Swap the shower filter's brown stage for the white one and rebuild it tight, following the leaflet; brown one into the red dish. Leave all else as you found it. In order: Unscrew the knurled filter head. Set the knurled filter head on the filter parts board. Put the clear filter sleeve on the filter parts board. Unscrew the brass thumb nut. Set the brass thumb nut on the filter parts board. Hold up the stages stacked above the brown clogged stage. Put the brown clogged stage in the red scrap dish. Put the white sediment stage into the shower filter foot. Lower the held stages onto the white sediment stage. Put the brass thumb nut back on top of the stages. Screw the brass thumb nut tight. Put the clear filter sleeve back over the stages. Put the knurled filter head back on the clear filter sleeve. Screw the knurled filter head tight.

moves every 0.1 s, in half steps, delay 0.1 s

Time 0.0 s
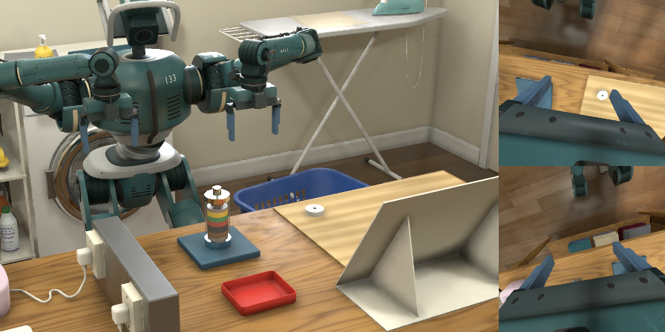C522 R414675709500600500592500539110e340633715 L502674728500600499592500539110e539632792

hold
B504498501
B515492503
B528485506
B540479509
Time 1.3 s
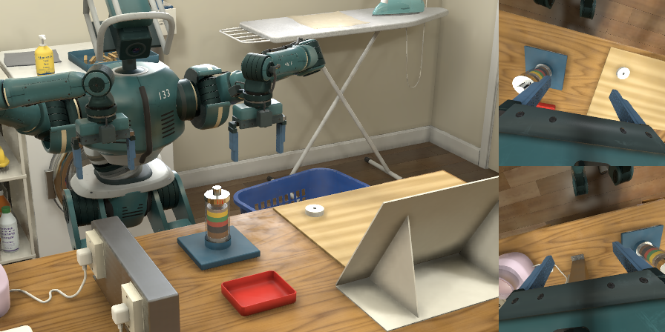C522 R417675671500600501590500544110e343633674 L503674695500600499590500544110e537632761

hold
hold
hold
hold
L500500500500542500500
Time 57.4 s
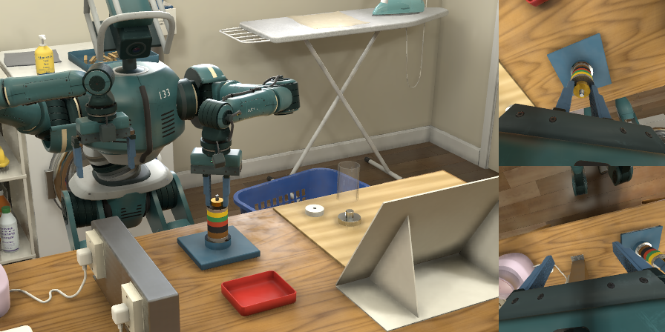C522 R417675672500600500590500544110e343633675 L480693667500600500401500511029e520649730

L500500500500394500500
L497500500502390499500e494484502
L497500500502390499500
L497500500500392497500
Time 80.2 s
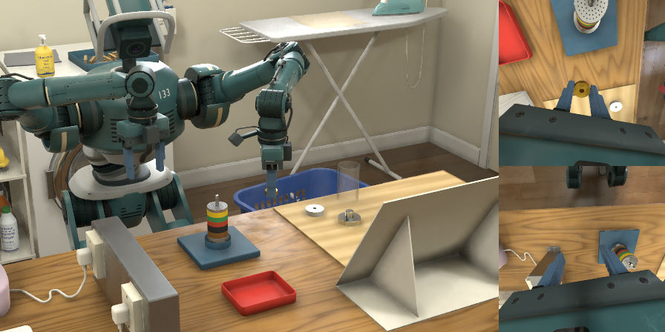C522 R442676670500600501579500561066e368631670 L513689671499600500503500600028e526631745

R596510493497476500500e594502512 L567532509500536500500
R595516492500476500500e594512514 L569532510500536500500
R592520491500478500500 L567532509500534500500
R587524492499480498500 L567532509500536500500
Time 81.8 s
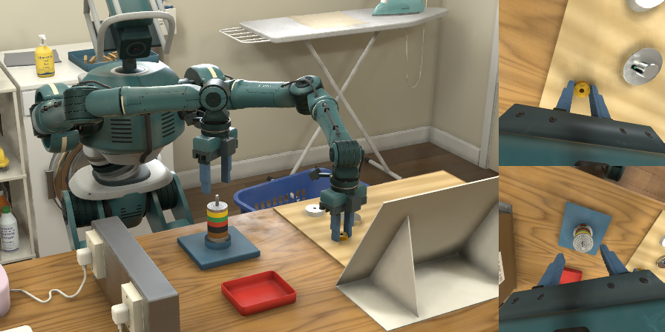C522 R479683667500600500556500583066e406637677 L554720676500600500581500559028e538654749

hold
hold
L500508500500500500519
hold
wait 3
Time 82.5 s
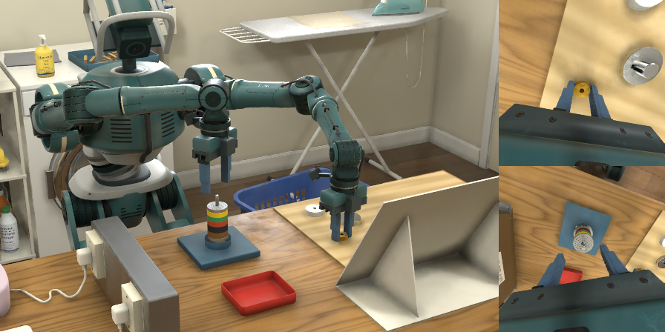C522 R479683667500600500556500583066e406637677 L554720676500600500581501558030e538654749

hold
hold
hold
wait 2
R501518502 L496492498500508500500
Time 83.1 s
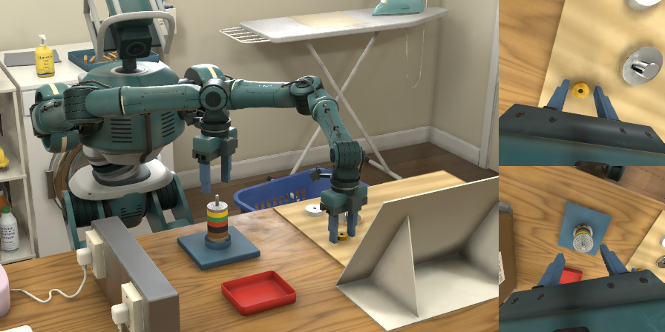C522 R480683667500600500556500583066e406637677 L555721677500600500581500559047e539654749

R503538500 L496480498500518500500
R503552500 L498464501500526500500
R501556502 L496458505501532502518e498476504
R500560503 L490458510500536500500
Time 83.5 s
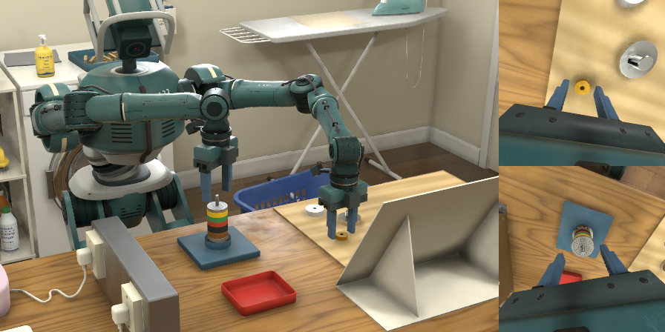C522 R480690667500600500556500583066e406640675 L554717676500600500588500548047e539653749

R500560500 L482466516500536500500
R500556500 L475474523500536500500
R500546500 L470478526500536500500
R498534501 L468480530501536502500
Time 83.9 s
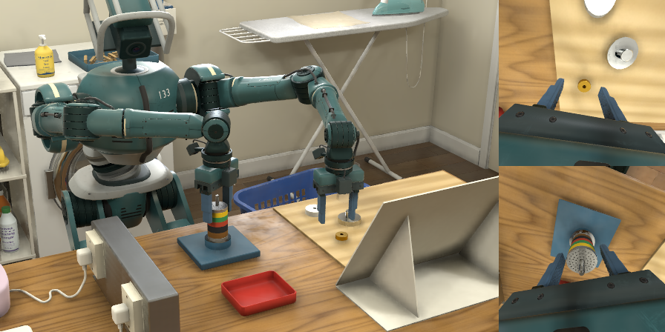C522 R480703667500600500556500583066e405646673 L550709680500600499597500522065e540648754

R500522500500500500476 L466480532501536502500
L466480532500536500500
L466480532500536500500e508484531
L468480530501536502500
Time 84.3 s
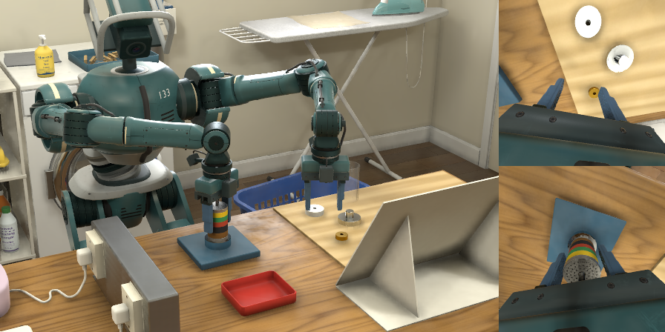C522 R480708667500600500556500583056e405649672 L543704687500600499600500494065e543646762

R500500500 L468480530501536502500
L468480530501536502500
R500500500500500500492 L466482529501534502500
L466482529500534500500
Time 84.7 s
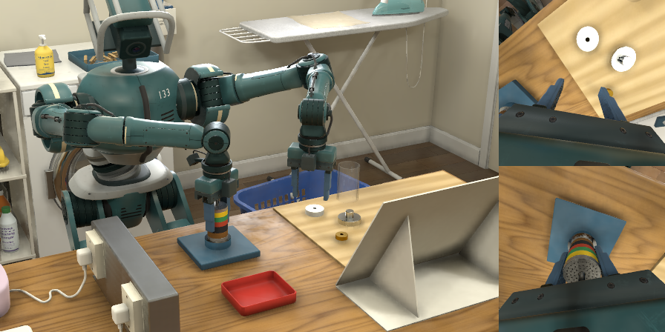C522 R480708667500600500556500583048e405649672 L535700694500600500594500467065e544643768

L466480532500536500500
L468480530501536502500e502490523
L469482529501534502500
L475486523501528502500
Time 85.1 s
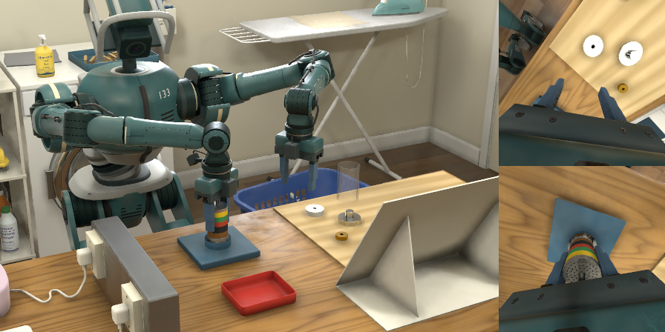C522 R480708667500600500556500583047e405649672 L528696700500600500582500443065e545642774

L482490516500520500500
L490494507500510500500
hold
L501500502
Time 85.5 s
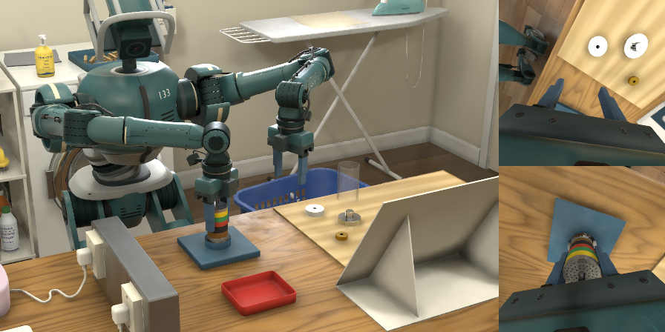C522 R480708667500600500556500583047e405649672 L524693704500600500572500430065e546642776

hold
R500498500 L500500500500508500500
R500480500 L499500498500546500500
R500460500 L500500500500586500500e502506499
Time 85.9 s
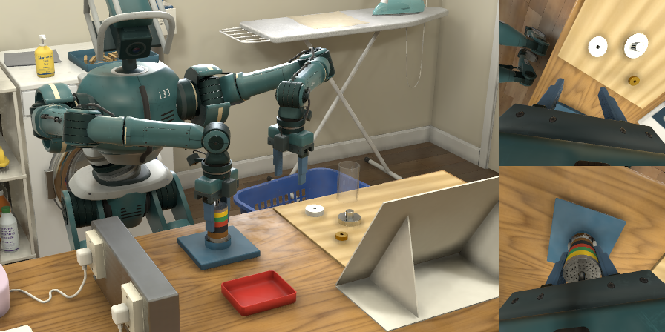C522 R480708667500600500556500583047e405649672 L524693704500600500570500429065e546642776

R500446500 L500500500501604502500
R501442502 L500500500501608502500
R501442502 L500500500498608501500e503508500
R500442500 L500500500498608501500
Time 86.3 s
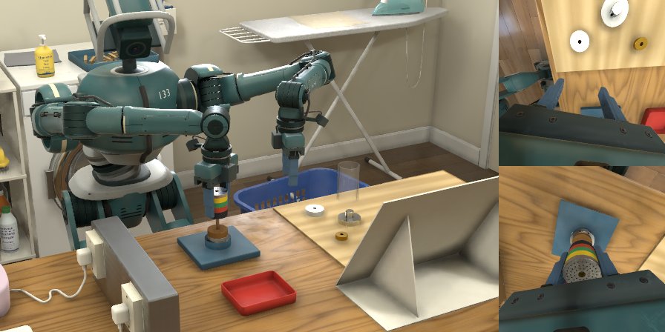C522 R480697667500600500556500583047e405644674 L524693704500600500505500400065e546644775

R500442500 L500500500500608500500
R499442498 L500502500500608500500e502506499
R486446498 L500500500500610503500
R469452498 L496498498498602501500
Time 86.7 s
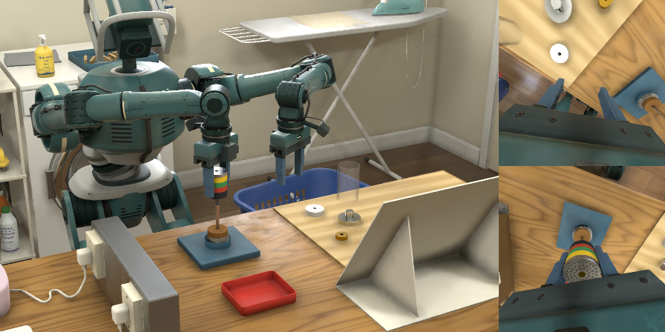C522 R480685667500600500556500583047e406638676 L524694704500600500430500428065e547646775

R442470495e442476485 L478500486492566499500
R417486490e415480474 L454500474484528494500e495492489
R403494488e403490471 L431500458474514494500e491486480
R401498489e402496476 L416500447468512496500
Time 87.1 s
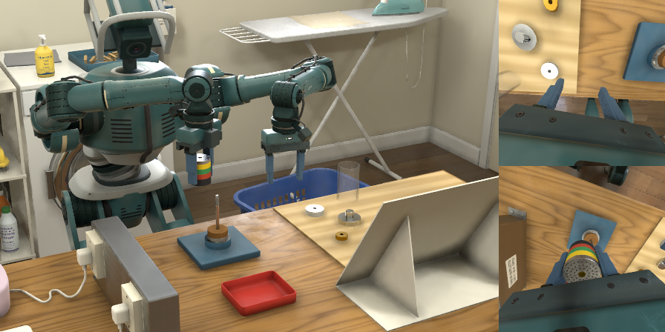C522 R468677666500600499556500583047e394633673 L519694701501600494404499473065e547646774

R401498489 L409500444465514495500
R400498490 L407498446464514494500
R401498489 L407498446464514494500
R406498488 L409498444465516495500e476488449
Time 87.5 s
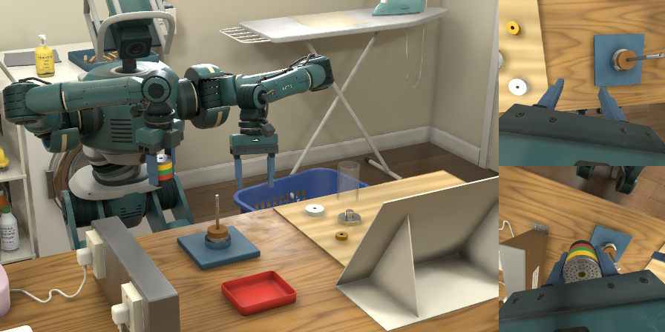C522 R446677664500600500556500583047e372633669 L500693690504595469401498483065e544644766

R423498491 L419504445468514496500
R447498494 L432510450470512496500
R473500497 L458528454482508498500
L480544458
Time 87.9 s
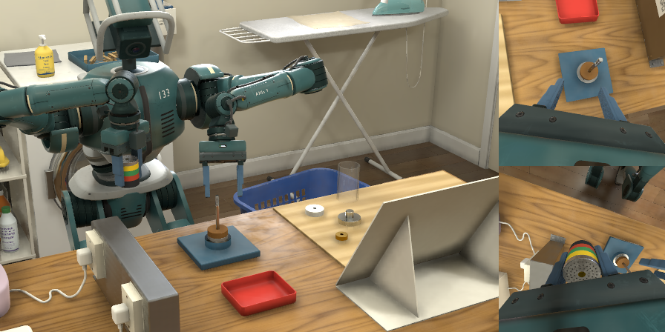C522 R430677662500600500556500583047e356636669 L482694678503584446400499494065e539643755

L495548465
L500540473
L502524486
hold
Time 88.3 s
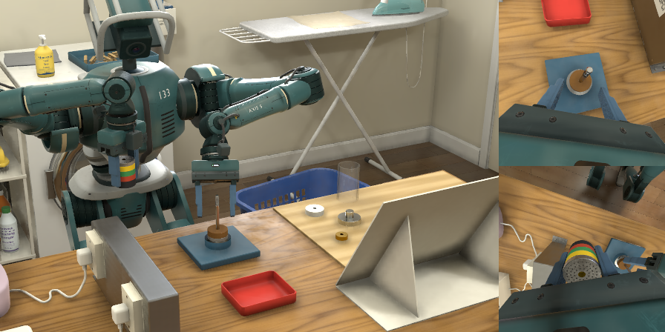C522 R429677662500600500556500583047e356636669 L479703670502583444400499495065e536648747

L500500500
hold
hold
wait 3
L503514490
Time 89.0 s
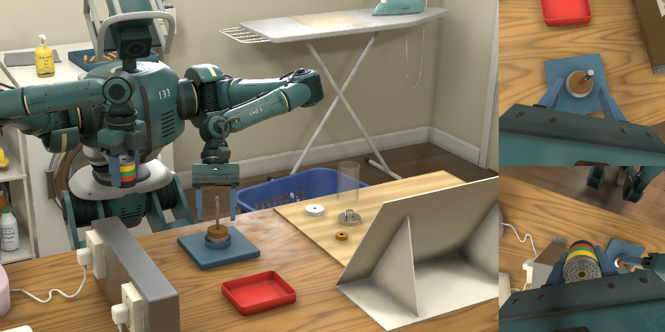C522 R429677662500600500556500583047e356636669 L479704669502583444400499495065e536649747

L506528481500500497500
L503528480
L501518487
L501508494
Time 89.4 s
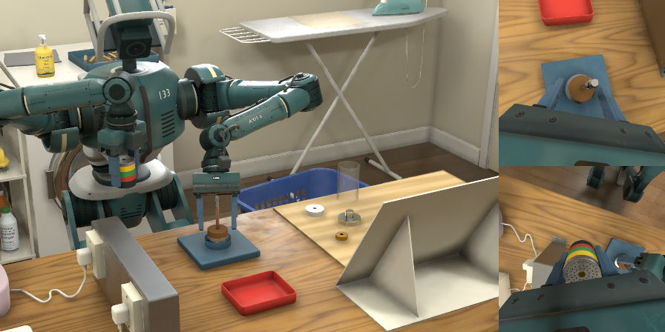C522 R429677662500600500556500583047e356636669 L480709666503583444400501495065e535651745

hold
hold
L498500501500500500479
hold
L500500500
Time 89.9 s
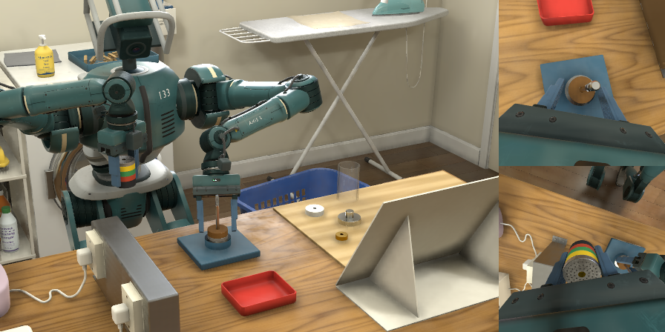C522 R429677662500600500556500583047e356636669 L480710666503583444400501495060e535652744

hold
hold
L500500500500500500495
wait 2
L500478500
L500456500e497472507
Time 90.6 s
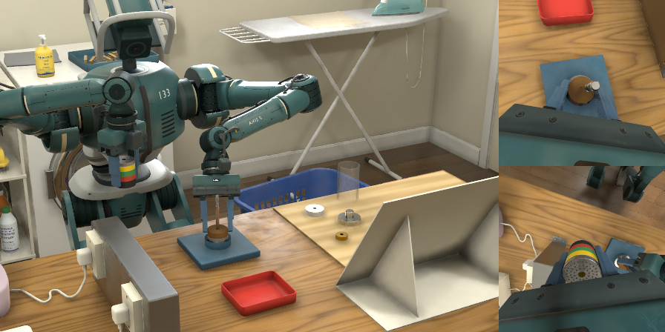C522 R429677662500600500556500583047e356636669 L480710665503583444400501495047e535652744

L500440500e497464510
L500438500
L502438499
L500438497
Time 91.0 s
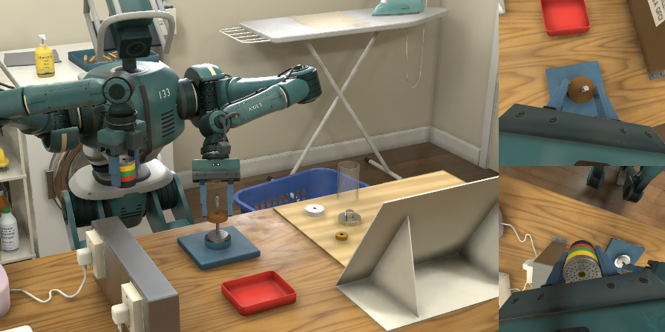C522 R429677662500600500556500583047e356636669 L480698666503583444400501495047e534645746

L502438499
L502438496500498500500
L505444487
L514450471
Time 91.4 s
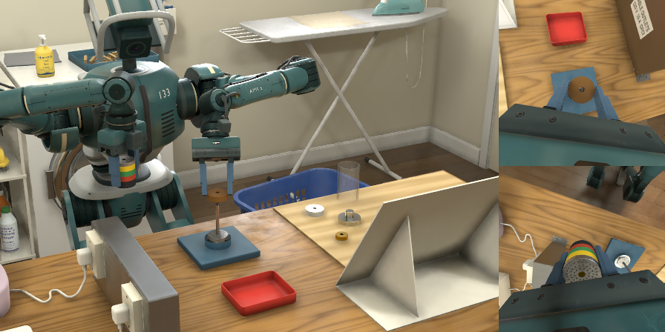C522 R429677662500600500556500583047e356636669 L480685666503583445400500495047e533640747

L527476444500498500500e483494483
Re500494503 L538500419500494500500e477506467
L542518407498494501500e474520457
L543528408497494500500
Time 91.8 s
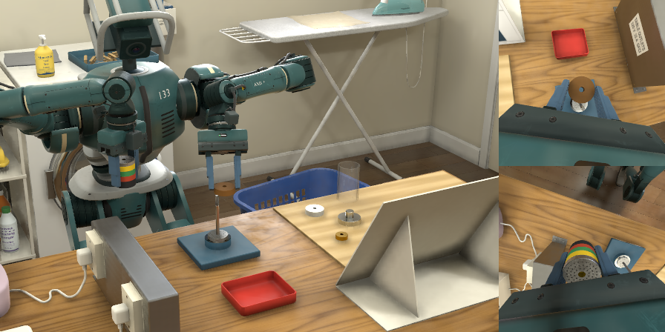C522 R429677662500600500556500583047e356636670 L486679654504583445400500493047e529639743

L543542413499494498500
L540556418499494498500
L536570426497494500500
L531578434497494500500
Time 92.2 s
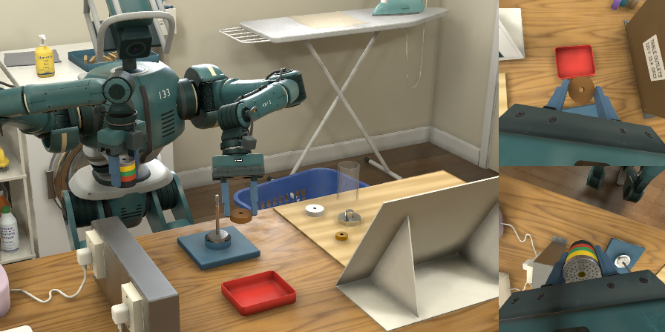C522 R429677662500600500556500583047e356635670 L495687634507583445401500488047e523646733

L529582438499494498500
L529582440e453550458
L522566452499496498500
L516546467
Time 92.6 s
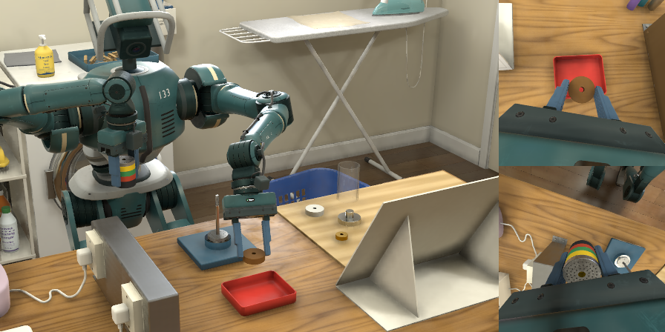C522 R429677662500600500556500583047e356635670 L501704620509583445401500485047e514658724

L507524483498498501500
L503508493
hold
hold
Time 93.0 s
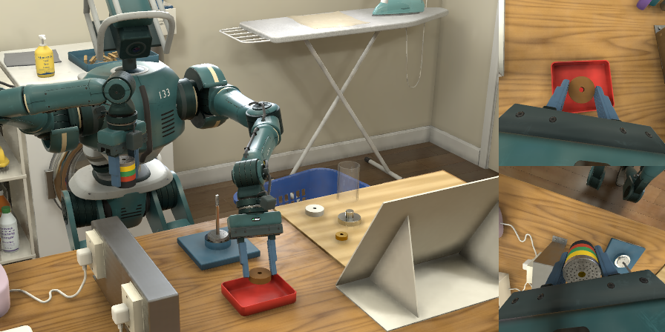C522 R429677662500600500556500583047e356635670 L504710616510583445401500483047e509662720

hold
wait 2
L496516491
L496530483
L495540486
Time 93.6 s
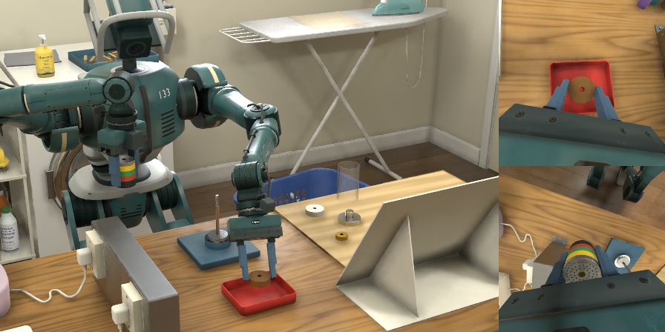C522 R429677662500600500556500583047e355635670 L503713614509583445401500483047e507663720

L498538494
L499530498
L501520502
L501510502
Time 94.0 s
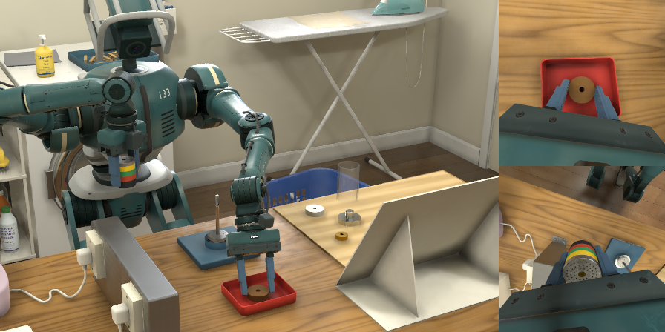C522 R429677662500600500556500583047e355635670 L503719613510583445402500483047e504668718

hold
hold
L501506502
L501502502503500500518
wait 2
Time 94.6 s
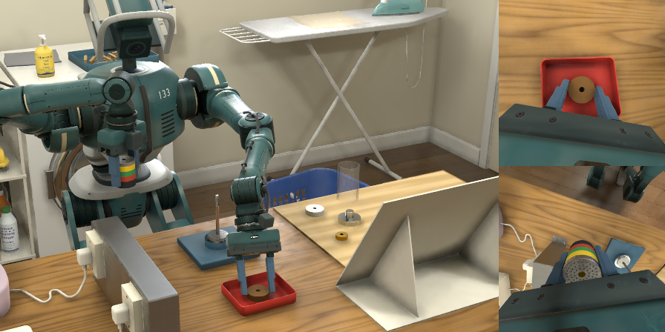C522 R429677662500600500556500583047e355635670 L503719613510583445401500483052e504668718

hold
hold
hold
L498478514500496500500
L495454531500494500500
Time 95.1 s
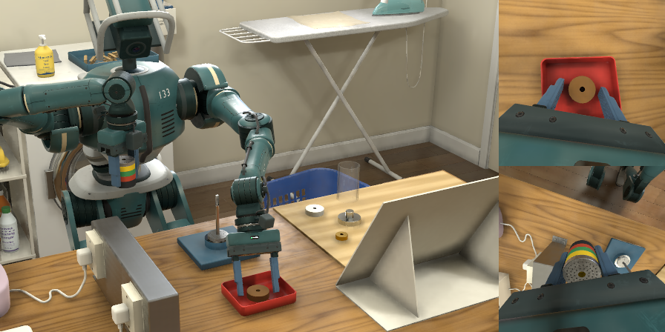C522 R429677662500600500556500583047e355635670 L503720613510583445402500483065e504669718

L500444549499490498500e559446532
L506448564500488500500e565442542
L522466583501486502500e573454554
L534486596500486500500e577464568
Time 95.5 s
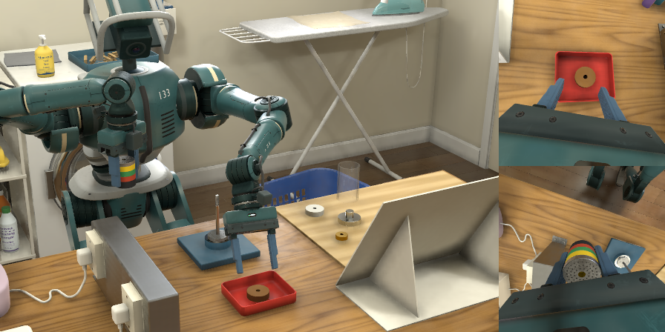C522 R429677662500600500556500583047e355635670 L503709623514583445403500476065e516658725

L539498603500486500500
L540500601503486500500
L540502601503486500500
L540502601501486502500
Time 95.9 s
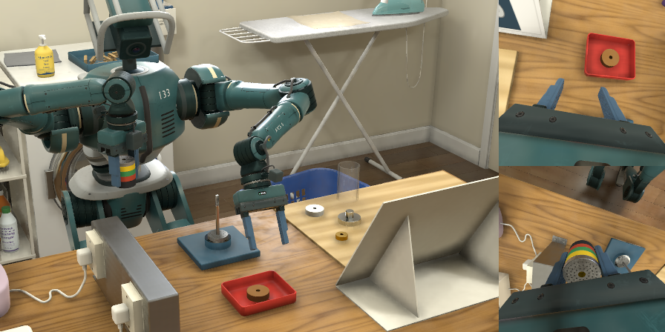C522 R429677662500600500556500583047e355635670 L511707645520583447406500465065e532652741

L541502603501484502500
L541502603502484499500e541494581
L540502601502486499500e536496585
L541500603501486502500e533502594
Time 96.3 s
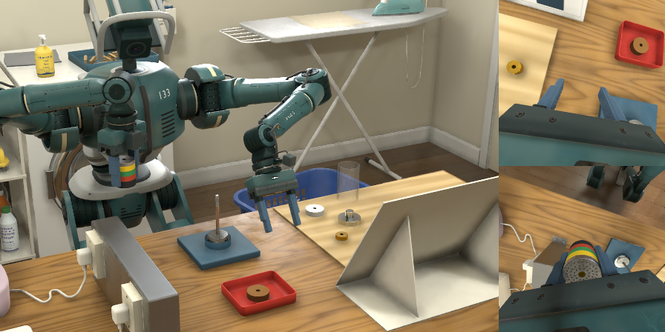C522 R429677662500600500556500583047e355635670 L520707667525582450411500455065e543651759

L541502603503486500500
L540502601502486499500
R500498500 L540502601502486499500
L541502603503486500500
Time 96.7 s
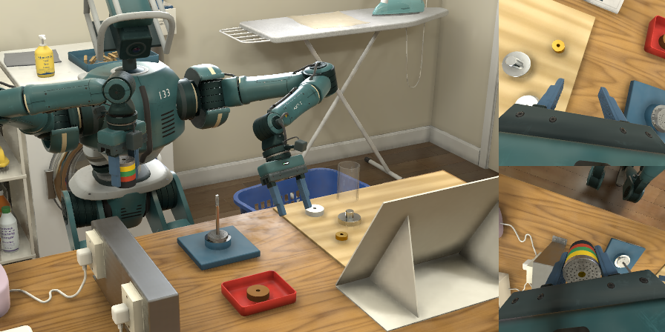C522 R429677662500600500556500583047e355635670 L528708690530583452416500446065e549653780

L542502600501484502500
L538504591500486500500
L525520563502488499500
L512534531502492499500
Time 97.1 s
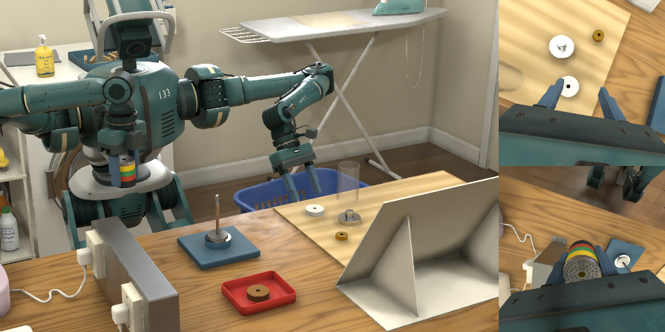C522 R429677662500600500556500583047e356635670 L537708711535583456422499437065e549660803

L504526509502496499500
L502510503
hold
hold
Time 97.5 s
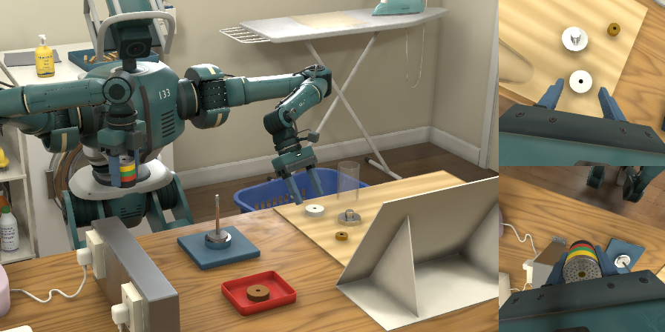C522 R429677662500600500556500583047e356635670 L539713715537583458424500434065e549662807

hold
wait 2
L509514491
L518528484500498503500
L517530486
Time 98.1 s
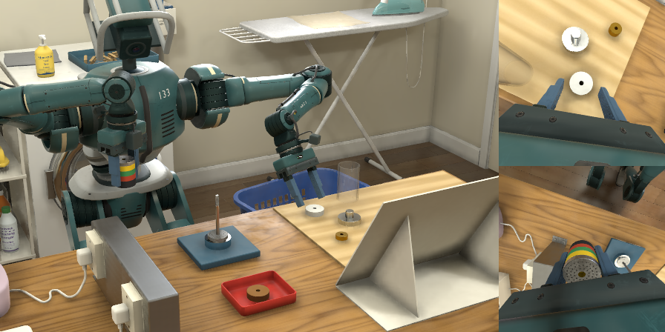C522 R429677662500600500556500583047e356635670 L540715714537583458425500434065e549662806

L509520489
L504510495
hold
hold
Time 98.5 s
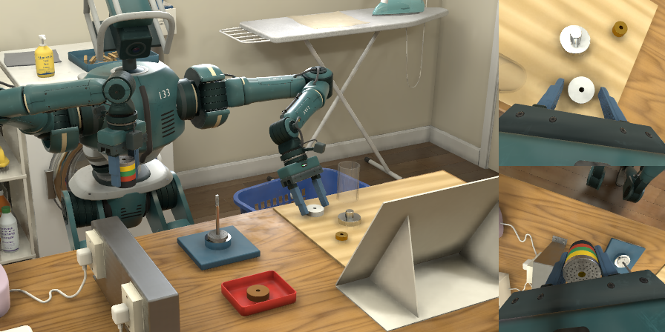C522 R429677662500600500556500583047e356635670 L542719712537583458425499434065e550662804

L500500500500500500479
hold
hold
hold
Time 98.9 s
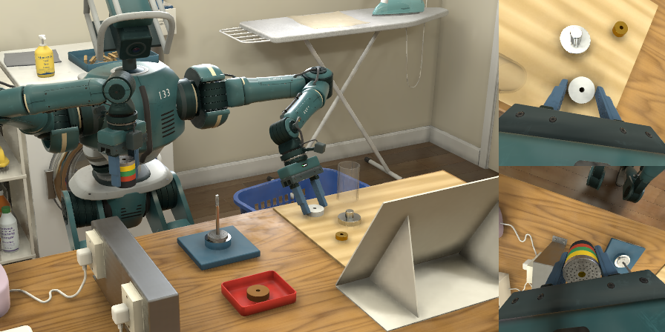C522 R429677662500600500556500583047e356635670 L542719712537583458425499434048e550662804

hold
hold
L495478496500506500496
L487454489500512500500
L466444473500516500500e501476474
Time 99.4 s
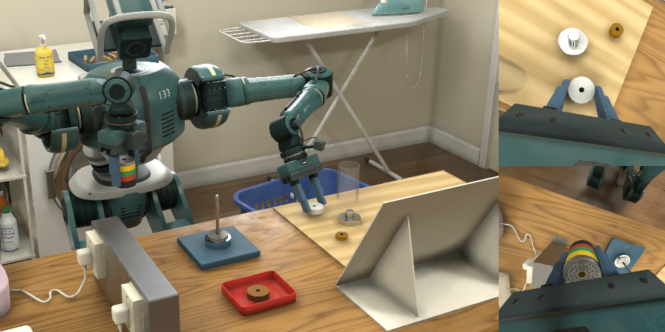C522 R429677662500600500556500583047e356635670 L541716711535583457423499436047e549662804

L443446455500520500500e503462446
L432444445500522500500e502458434
L430444447500522500500e499458437
L431446448500520500500
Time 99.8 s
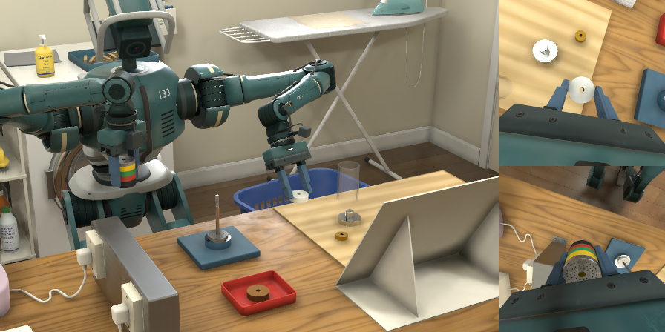C522 R429677662500600500556500583047e356635670 L529703702529583452414500448047e550655795

L433446447498520501500
L433444447498522501500
L430444447498522501500
L430446447500522500500
